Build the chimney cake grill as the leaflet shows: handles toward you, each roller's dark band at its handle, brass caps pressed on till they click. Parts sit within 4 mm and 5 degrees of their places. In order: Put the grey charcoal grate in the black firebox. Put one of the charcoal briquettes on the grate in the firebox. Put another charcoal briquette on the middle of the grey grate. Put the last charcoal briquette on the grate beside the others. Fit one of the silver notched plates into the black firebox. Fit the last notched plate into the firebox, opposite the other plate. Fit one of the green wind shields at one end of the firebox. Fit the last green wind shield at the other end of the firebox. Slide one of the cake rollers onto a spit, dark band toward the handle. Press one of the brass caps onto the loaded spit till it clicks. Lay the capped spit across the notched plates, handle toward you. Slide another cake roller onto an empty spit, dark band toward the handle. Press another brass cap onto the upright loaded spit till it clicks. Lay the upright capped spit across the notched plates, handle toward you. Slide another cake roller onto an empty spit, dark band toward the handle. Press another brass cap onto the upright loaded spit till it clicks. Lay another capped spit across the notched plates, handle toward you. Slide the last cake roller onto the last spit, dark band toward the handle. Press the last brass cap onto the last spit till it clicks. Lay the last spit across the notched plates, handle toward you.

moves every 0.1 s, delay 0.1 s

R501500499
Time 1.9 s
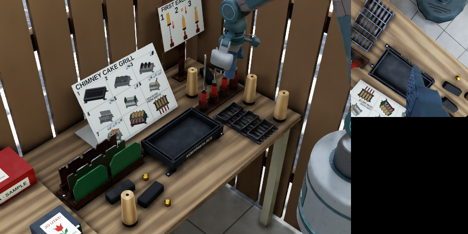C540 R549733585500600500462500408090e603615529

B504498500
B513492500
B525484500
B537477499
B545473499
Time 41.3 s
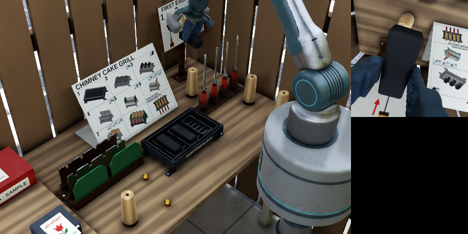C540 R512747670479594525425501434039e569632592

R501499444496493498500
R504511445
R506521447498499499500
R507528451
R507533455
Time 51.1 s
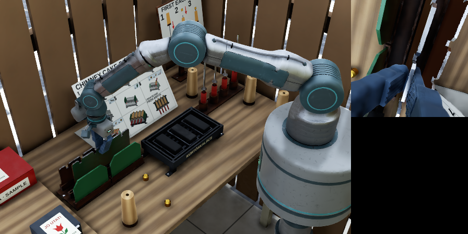C540 R437796561500600501427500569004e512677547

R535488542
R536488542500500498500
R537487541500500498500
R539487539500500497500
R542488535
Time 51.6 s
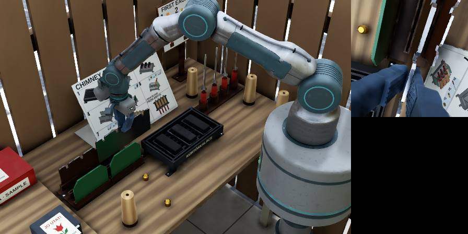C540 R455790583503600500428502569004e520663560

R544490533500500498500
R545492532500500498500
R545494533500500497500
R544496534
R541497534500500498500
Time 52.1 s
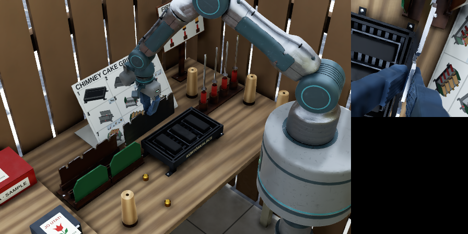C540 R479786600506600500428505569004e531652571

R538498531
R529501524
R517504514
R507504505
R502502501
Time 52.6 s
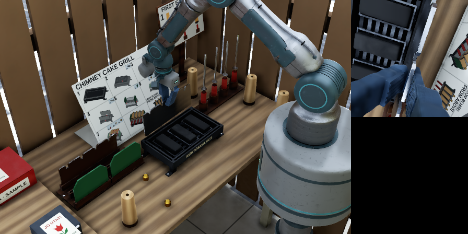C540 R494787613507600499428506569004e538648580

hold
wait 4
R500500498
hold
hold
hold
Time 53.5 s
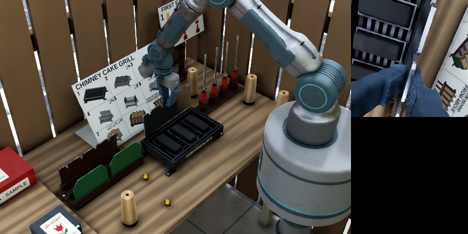C540 R494787613507600500428506569004e538649580

R501503499500500499500
R501506499501501499500
R500507499
R501505499
R500503500
hold
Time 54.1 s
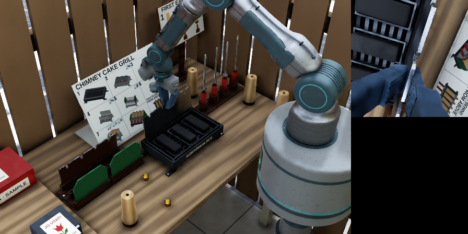C540 R494790613508600500428506570004e537651580

R499500500
R499500500
R499501499
R500502497501500501500
R501503495502500503500
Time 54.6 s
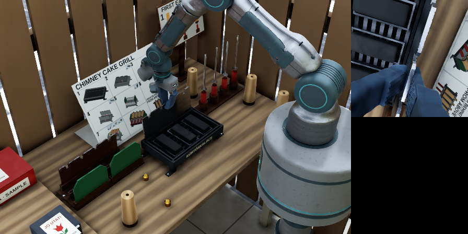C540 R493791613508600500428506569004e536652580

R502504495503500503500
R502505496502500503500
R502507498500500503500
R502510500498500503500
R502512501498500502500
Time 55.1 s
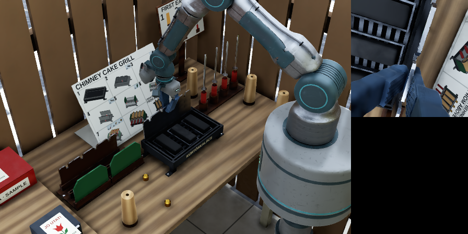C540 R494794611504600504428500569004e536651579

R502512500499500501500
R502509500499500501500
R501505500
hold
R501500499
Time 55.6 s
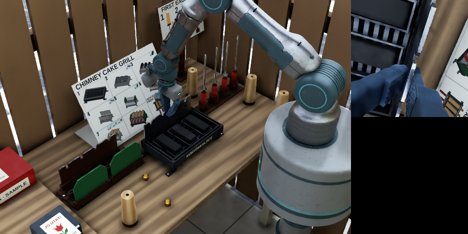C540 R494799612501600501428500569004e536654582

hold
R501501499500500500510
hold
hold
hold
R501499500
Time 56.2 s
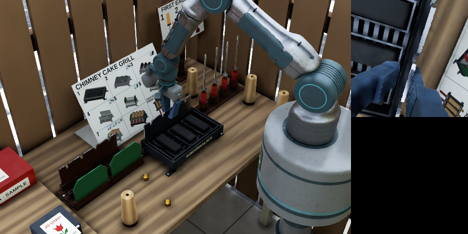C540 R494799612501600501428500569016e536654582

R500492501
R498484502
R499479501
R498479499
R491485493
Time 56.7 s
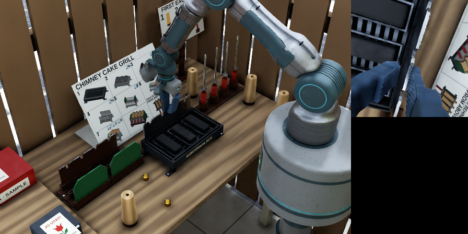C540 R494792613501600501428500569016e537651581

R481493485
R468498477
R459498471
R456498467
R455499467
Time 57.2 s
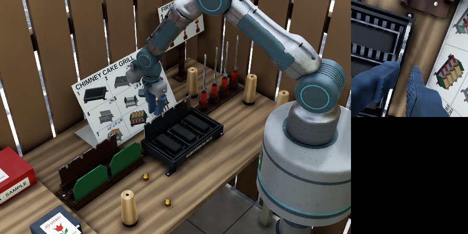C540 R478788602502600501428500569016e533651574

R456502467500500501500
R456505467
R456505466
R455505467
R455504467
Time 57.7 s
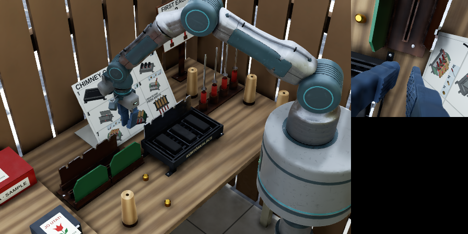C540 R454790585501600501428500569016e522661563

R456504467
R456503467
R456503469499500502500
R460504472
R466504476
